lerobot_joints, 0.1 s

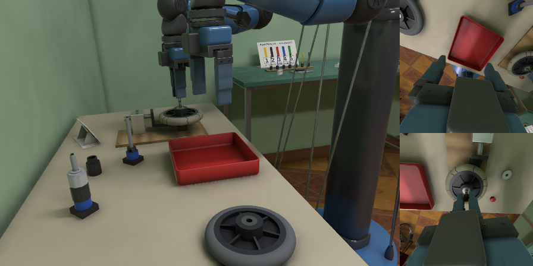R joints -14 8 94 0 -101 14, 472 -121 117, 0 0 -100, 0 -100 0, 15. L joints -12 13 96 0 -109 12, 500 129 167, 0 0 -100, 0 -100 0, 94. Torso joints 785. Base. Camera 754 642 298, -38 -86 -35, -90 42 -6
{"right_j1.pos": -13.5, "right_j2.pos": 7.6, "right_j3.pos": 93.8, "right_j4.pos": 0.1, "right_j5.pos": -101.2, "right_j6.pos": 13.6, "right_grip.pos": 15, "left_j1.pos": -11.6, "left_j2.pos": 12.7, "left_j3.pos": 96.0, "left_j4.pos": 0.0, "left_j5.pos": -108.7, "left_j6.pos": 11.6, "left_grip.pos": 100, "t1.pos": 785.4, "forward.pos": 0.0, "left.pos": 0.0, "turn_left.pos": 0.0}

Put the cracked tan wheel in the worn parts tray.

{"right_j1.pos": -12.3, "right_j2.pos": 7.8, "right_j3.pos": 97.9, "right_j4.pos": 0.1, "right_j5.pos": -105.7, "right_j6.pos": 12.4, "right_grip.pos": 0, "left_j1.pos": -11.8, "left_j2.pos": 12.7, "left_j3.pos": 95.9, "left_j4.pos": 0.0, "left_j5.pos": -108.6, "left_j6.pos": 11.8, "left_grip.pos": 100, "t1.pos": 785.4, "forward.pos": 0.0, "left.pos": 0.0, "turn_left.pos": 0.0}
